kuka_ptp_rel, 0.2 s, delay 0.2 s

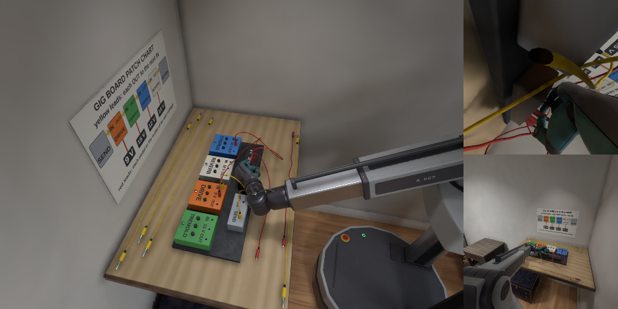R joints -20 68 194 -83 -76 24, 717 10 86, -13 -97 -20, 99 -12 -7, 0, tips 15 39 104, 19 58 103, 7 33 70, -8 28 64, -17 31 56. Torso joints 695. Base. Camera 541 708 902, 24 -65 -72, -94 -34 -1

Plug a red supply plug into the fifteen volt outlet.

PTP_REL {A1 -0.05, A2 -0.07, A3 0.5, A4 0.01, A5 -0.04, A6 0.06}
